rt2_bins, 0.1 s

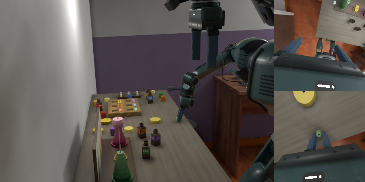R 299 -440 19, 26 -5 -96, -18 -98 0, 20. L 395 222 435, 0 0 -100, 0 -100 0, 110. Base. Camera 612 898 554, -7 -96 -27, -100 9 -4

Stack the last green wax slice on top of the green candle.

0 134 138 136 128 128 130 214 128 128 128 128 128 128 0 128 128 128
